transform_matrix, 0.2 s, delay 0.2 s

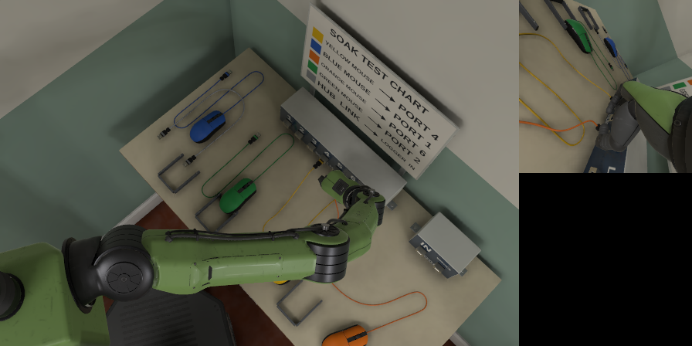R 225 -655 66, 17 -31 -94, 84 54 -2, 13, tips 17 27 106, 18 67 108, 6 43 74, -10 40 66. Base. Camera -136 -347 1376, 34 -8 -94, -27 -96 -1
matrix: -0.510 0.843 0.170 0.225 0.785 0.537 -0.309 -0.655 -0.352 -0.024 -0.936 0.066; gripper: 0.013; thumb: 0.017 0.027 0.106; index: 0.018 0.067 0.108; middle: 0.006 0.043 0.074; ring: -0.010 0.040 0.066
base: 0.000 0.000 0.000

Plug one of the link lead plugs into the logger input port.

matrix: -0.508 0.844 0.172 0.226 0.785 0.535 -0.310 -0.655 -0.354 -0.023 -0.935 0.096; middle: 0.006 0.044 0.074
